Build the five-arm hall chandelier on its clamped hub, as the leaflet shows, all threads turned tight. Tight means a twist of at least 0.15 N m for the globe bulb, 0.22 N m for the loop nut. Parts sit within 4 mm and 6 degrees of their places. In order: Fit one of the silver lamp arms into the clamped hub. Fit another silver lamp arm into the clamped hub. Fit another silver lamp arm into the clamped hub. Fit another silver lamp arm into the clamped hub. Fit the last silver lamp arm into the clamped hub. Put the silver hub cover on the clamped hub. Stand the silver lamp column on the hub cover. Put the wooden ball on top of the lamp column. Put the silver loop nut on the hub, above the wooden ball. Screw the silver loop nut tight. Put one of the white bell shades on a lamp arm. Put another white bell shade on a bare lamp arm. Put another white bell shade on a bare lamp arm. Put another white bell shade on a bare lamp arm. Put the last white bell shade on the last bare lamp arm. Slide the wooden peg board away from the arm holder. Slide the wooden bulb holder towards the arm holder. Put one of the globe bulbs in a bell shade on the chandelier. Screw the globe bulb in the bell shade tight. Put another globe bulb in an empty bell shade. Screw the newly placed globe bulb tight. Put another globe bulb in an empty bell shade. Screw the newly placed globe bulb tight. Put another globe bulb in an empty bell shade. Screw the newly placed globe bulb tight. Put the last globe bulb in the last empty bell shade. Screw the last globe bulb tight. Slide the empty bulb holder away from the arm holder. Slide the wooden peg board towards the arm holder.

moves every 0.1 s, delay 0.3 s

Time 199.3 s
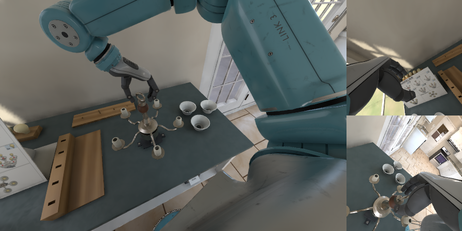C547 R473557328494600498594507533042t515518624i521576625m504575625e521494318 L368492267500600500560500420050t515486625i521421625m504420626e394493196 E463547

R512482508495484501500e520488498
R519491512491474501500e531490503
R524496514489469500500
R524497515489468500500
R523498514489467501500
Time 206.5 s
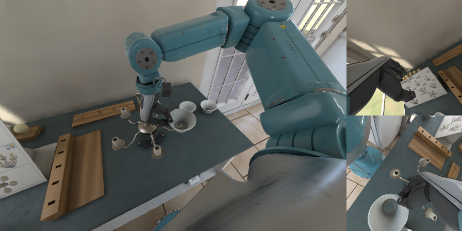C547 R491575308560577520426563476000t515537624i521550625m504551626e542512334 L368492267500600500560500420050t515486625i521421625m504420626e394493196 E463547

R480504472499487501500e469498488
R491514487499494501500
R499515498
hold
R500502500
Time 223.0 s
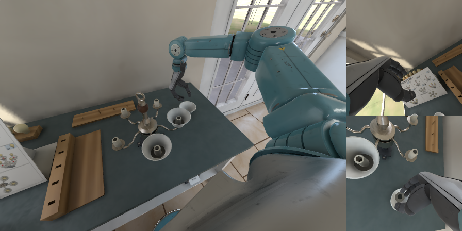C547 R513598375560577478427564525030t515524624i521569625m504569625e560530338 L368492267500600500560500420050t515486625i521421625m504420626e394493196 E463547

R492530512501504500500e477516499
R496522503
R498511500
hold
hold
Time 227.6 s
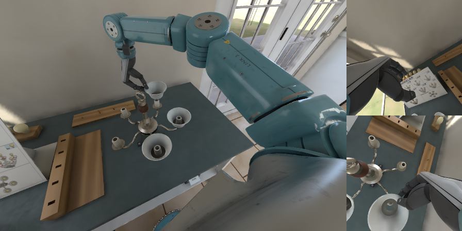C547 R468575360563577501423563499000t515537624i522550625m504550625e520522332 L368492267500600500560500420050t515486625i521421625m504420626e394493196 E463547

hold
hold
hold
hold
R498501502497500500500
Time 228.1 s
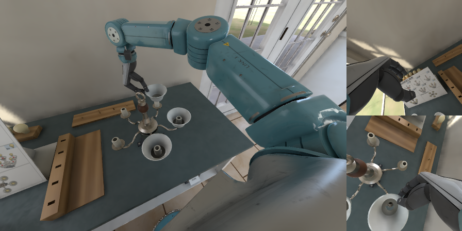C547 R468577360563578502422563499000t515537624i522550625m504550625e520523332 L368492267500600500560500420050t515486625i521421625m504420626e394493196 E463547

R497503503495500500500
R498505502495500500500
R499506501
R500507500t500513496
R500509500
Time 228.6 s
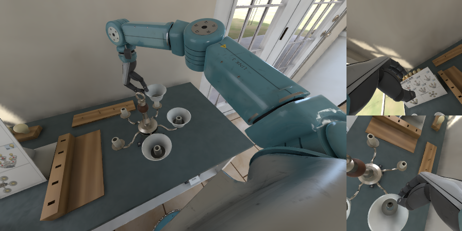C547 R467578360563578497422563495000t515537624i522550625m504550625e518525331 L368492267500600500560500420050t515486625i521421625m504420626e394493196 E463547

R500512500
R500514500
R500514500
R500513500
R500511500
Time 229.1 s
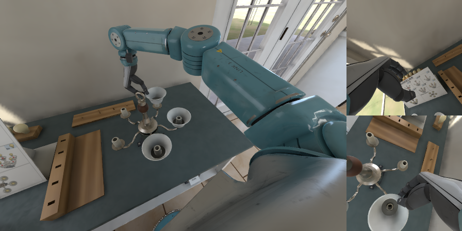C547 R467583360563578497422563495000t515537624i522550625m504550625e517528332 L368492267500600500560500420050t515486625i521421625m504420626e394493196 E463547

R500509500
Re497499499
hold
R500500500
hold
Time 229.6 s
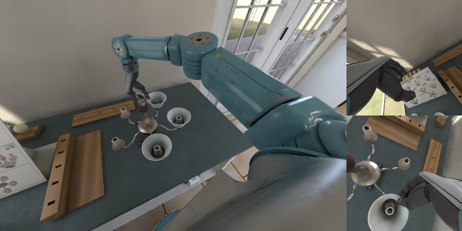C547 R467589360563578497422563495000t515537624i522550625m504550625e517530332 L368492267500600500560500420050t515486625i521421625m504420626e394493196 E463547

hold
hold
hold
Rt500507498i499497499m501497499
Rt500501500i500499500m500499500
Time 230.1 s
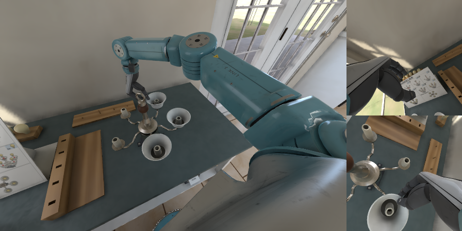C547 R467589361563578497422563495000t515537624i522550625m504550625e517530332 L368492267500600500560500420050t515486625i521421625m504420626e393493196 E463547

R500500500500501500500t500499500i500501500m500501500
Rt500498500i500502500m499502500
Rt500498500i500503500m500503500
Rt500498500i500503500m500503500
Rt500492500i500511500m500512500
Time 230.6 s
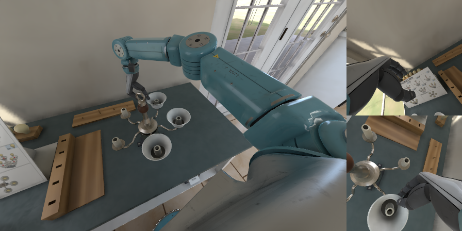C547 R467589361563578497422563496001t515535625i522551625m504552625e517530332 L368492267500600500560500420050t515486625i521421625m504420626e393493196 E463547

Rt500488500i500516500m500512499
Rt500491500m500513500
Rt500496500m500508500 E504499
E521496
E549491
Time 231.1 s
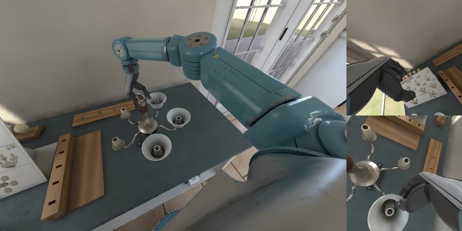C547 R467589361563578496422563496028t515524625i522568625m504566625e517530332 L368492267500600500560500420050t515486625i521421625m504420626e393493196 E463547

E582484
Ri499500500 E612479
Rm501500500 E634474
E644473
E641473
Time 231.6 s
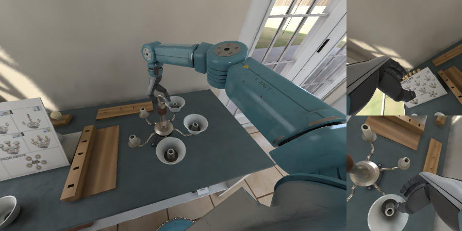C543 R507590364559578478424563519030t515524625i522569625m503569625e546531322 L385494304500600500534500406050t515486625i521421625m504420626e388494228 E480544

E626476
E601481
E567487
hold
hold
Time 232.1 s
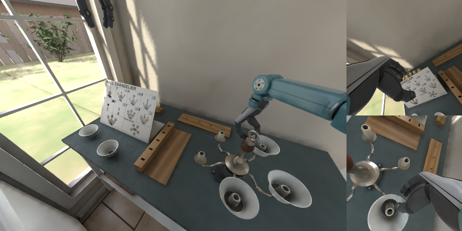C535 R598593320527578443459563566030t515524625i521569625m504569625e597535262 L468497361500600500459500409050t515486625i521421625m504420626e418497304 E524535

hold
hold
hold
hold
R500499500 L499502500t500499500m500501500
R500490500 L495512503497499501500t500494500i500506500m500507500
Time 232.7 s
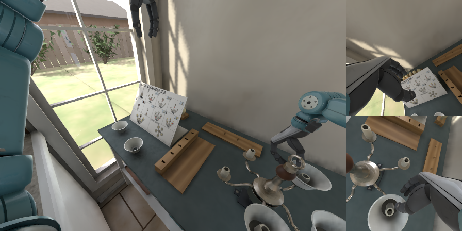C534 R605594311523578441464563569030t515524625i521569625m504569625e600535254 L479497363500600500452500412050t515486625i521421625m504420626e425498310 E528534

R501479500 L489524506493497503500t500489500i500511500m500511500
R504471497502502499500 L483537508489495504500t500495499i500503500m500501499
R509468491505507499500 L479547510486494505500t500499500i499500500m500502500
R521469479511515499500 L476553511484493506500t500497500i500503500m500503500
R532471468517522499500e545477435 L475556512484493506500t501497500i500504500m501503500e491521508
R538472461520526498500e543481423 L475557512484493506500t501490498i500507499m501504499e492520507
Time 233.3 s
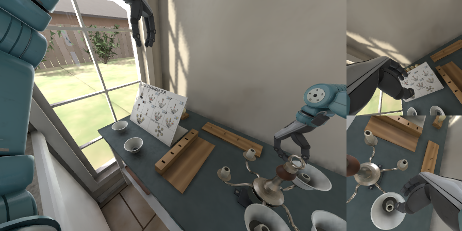C534 R607585310522579442466561571030t515524625i521569625m504569625e603529250 L474509365496599489457488411036t515478624i521428625m504427625e421504314 E528534

R537473460521527498500e534490422 L474557511484493506500t500498500i500502500m500502500
R535472461521527499500e525499424 L475558512483492506500t500497500i500502500m500502500
R535473461520527499500e516503428 L477560511483492506500t499502501i500499501
R535475462519526499500 L481561510484493506500t500497500i500502500m500501500
R533476465518524498500 L484561508487494506500t500501500i500499500
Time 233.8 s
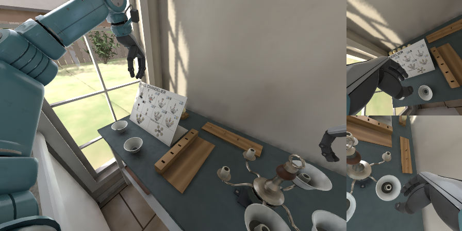C534 R625568292504595469509530595030t515524625i521569625m504569625e622522212 L459541370489589456473454415027t515474624i521432625m504431625e418515318 E528534

R526481471515520498500 L487562506492496504500
R519486479511515499500 L489563505t500502500i500499500e490523502
R510493489 L493563503m500499500
R503498496501502500500 L496562501
L499563501
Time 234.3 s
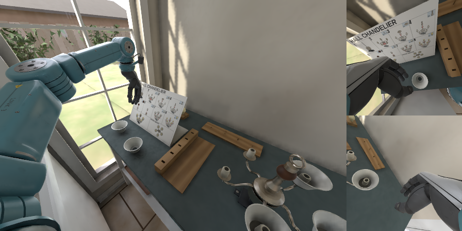C534 R639557277500600497544503590030t515524625i521569625m504569625e624527185 L451570373487577438485437424027t515474624i521432625m504432625e418528323 E528534

L500562501
R500500500500500500500 L500555500
L500547500e504515502
L500536500
L501526500
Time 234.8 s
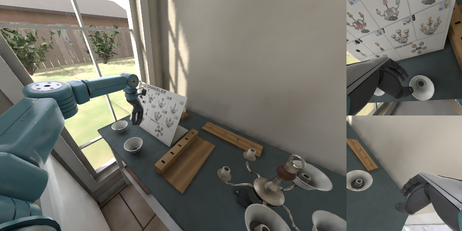C534 R640556275500600500548500588030t515524625i521569625m504569625e624528184 L450603374486577438485437424028t515474624i521432625m504431625e416541324 E528534

L500514500
hold
hold
hold
L500500500
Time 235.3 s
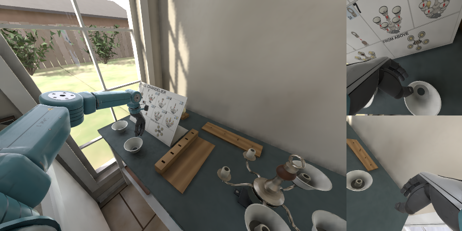C534 R640557275500600500548500588030t515524625i521569625m504569625e624528184 L450618374487578438485437424028t515474624i521432625m504431625e418545324 E528534

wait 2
L499504496t500496500i500504500m500505500
L499509492500500499500
L498511491t500496500i500504500m500505500
L498509492t500496500i500504500m500505500
L499506495i500504500m500505500
Lt500497500i500505500m500505500
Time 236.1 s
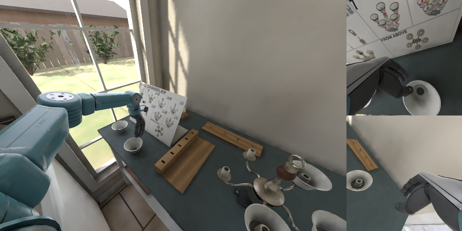C534 R640557275500600500548500588030t515524625i521569625m504569625e624528184 L449620372487578439484437424021t515471624i521435625m504435625e416546323 E528534

Lt500497500i500505500m500505500
Lt500496500i500505500m500505500
Lt500496500i500505500m500505500
Lt500496500i500505500m500505500
Lt500496500i500505500m500505500
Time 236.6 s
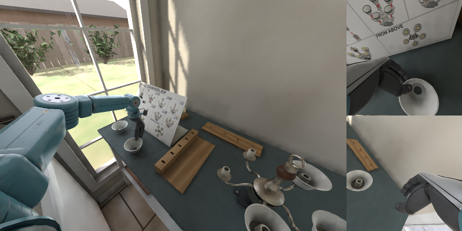C534 R640557275500600500548500588030t515524625i521569625m504569625e624528184 L449622370487578439484437424009t515466624i521442625m504443625e415547323 E528534

Lt500496500i500505500
Lt500498499i500502499m500501499
Lt500493498i499504498m500502498
Lt501488495i499506496m500504497
Lt501487495i499507497m500505497
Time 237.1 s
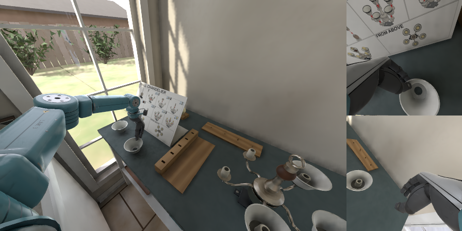C534 R640557275500600500548500588030t515524625i521569625m504569625e624528184 L449622370487578439484437424001t515463625i521448626m504447626e415547323 E528534

Lm500506497
L500494500i500508497m501505498
L500484500
L500476500
L501471500
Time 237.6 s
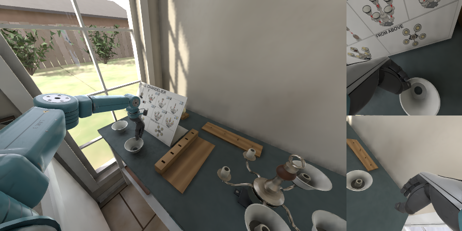C534 R640557275500600500548500588030t515524625i521569625m504569625e624528184 L449622370487578439484437424000t516461623i521448625m504448625e414546323 E528534

L511472494500502500500
L529477485500506500500
L544481478500508501500e510488504
L551482474499509501500e517487507
L553483472499509500500e521488508
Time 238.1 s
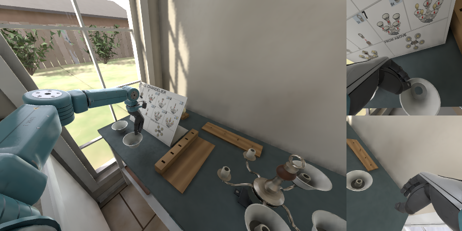C534 R640557275500600500548500588030t515524625i521569625m504569625e624528184 L452609368486578439482438424000t516462624i522448625m505448625e413541322 E528534

L554483472499510500500
L554483472500510500500
L553484472500509500500
L553483472499509499500
L553483472499509499500e540489506
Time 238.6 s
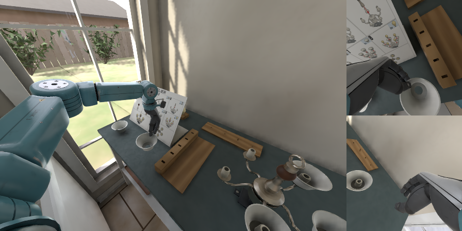C534 R640556275500600500548500588030t515524625i521569625m504569625e624528184 L479600354475578442470437428000t516462624i522448625m505448625e425536326 E528534

L554483472499510500500e543487503
L554483472500510500500e546489501
L554483472500509500500e547492498
L553483472500509500500e548491494
L553483472500509499500e550492491
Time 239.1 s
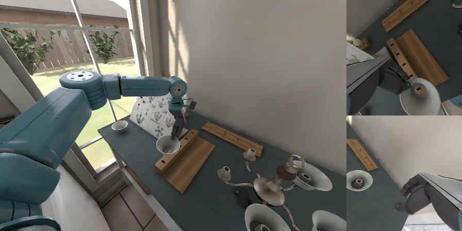C534 R640557275500600500548500588030t515524625i521569625m504569625e624528184 L510590338464578448457437436000t516462624i522448625m505448625e446530328 E528534

R500500500 L553483472500509499500e551494487
L553483472499510500500e554496482
L553483472500510500500e555494476
L550486473500509500500
L545490476500508500500
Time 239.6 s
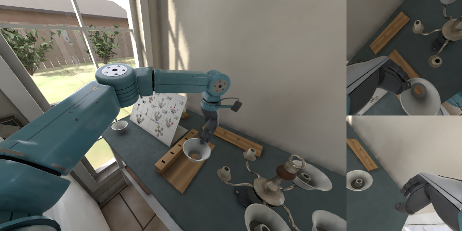C534 R640557276500600500548500588030t515524625i521569625m504569625e624528184 L537581323456578455446437444000t516461624i522448625m505448625e473527322 E528534

L532501483500505499500e534513480
L515513492500502499500e514515493
L503516499
L499509500500500500500
hold
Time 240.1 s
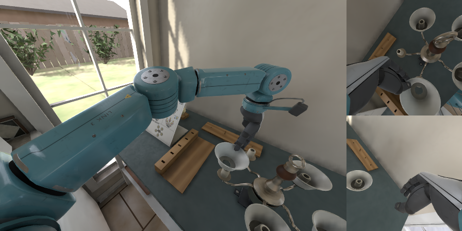C534 R640556276500600500548500588030t515524625i521569625m504569625e624528184 L556578313451578460440437451000t516461624i522448625m505448625e493530311 E528534

hold
hold
hold
hold
hold
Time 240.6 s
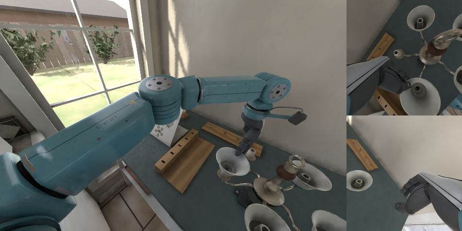C534 R640557276500600500548500588030t515524625i521569625m504569625e624528184 L556582313451578460440437451000t516462624i522448625m505448625e493531311 E528534

L500502502499500499500
L499505504498500498500
L499508503
L500509501
L500511500
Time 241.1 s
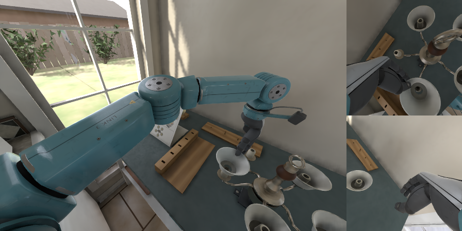C534 R640557276500600500548500588030t515524625i521569625m504569625e624528184 L556582314452578459439437451000t516462624i522448625m505448625e492532312 E528534

L500514500
L499516501
L500515500e499513502
L500513500
L500509500
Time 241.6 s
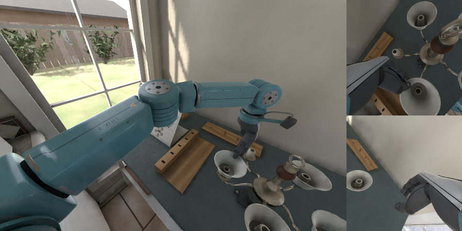C534 R640557276500600500548500588030t515524625i521569625m504569625e624528184 L556588314453578459439437452000t516462624i522448625m505448625e492535313 E528534

L500505500
Lt502488496i499507497m500506497
hold
hold
hold
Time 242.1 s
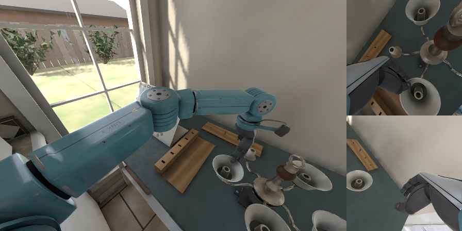C534 R640556275500600500548500588030t515524625i521569625m504569625e624528184 L556593314453578459439437452000t516462624i522449625m505448625e492539314 E528534

Lt501494498i499503499m500502499
L500500500499501500500t500499500i500500501m501500500
Lt500501500i500499500m500499500
Lt500502500i500499500m500498500
Lt500502500i500498499m500498500
Lt500502500i500497500m500497500
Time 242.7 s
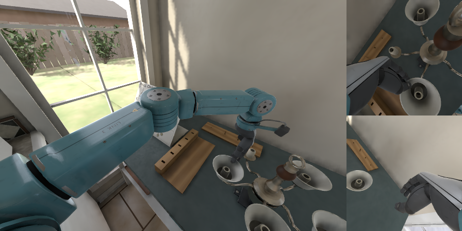C534 R640556275500600500548500588030t515524625i521569625m504569625e624528184 L556593314452578459438437453001t516463624i522448626m505447625e492539314 E528534

Lt500508500i500489500m500489500
Lt500512500i500485501m500487500
Lt499509500m500487500
hold
hold
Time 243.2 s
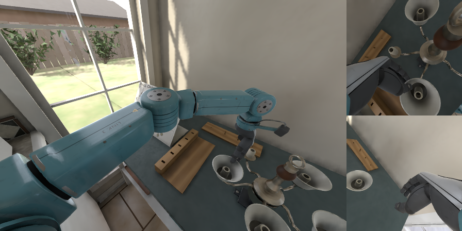C534 R640556275500600500548500588030t515524625i521569625m504569625e624528184 L556593314452578459438437453017t516470624i522438625m505438625e492539314 E528534

L500489500t500501500
L499478501500499500500
L494475505500496500500
L485479512500490500500
L470491525500481500500
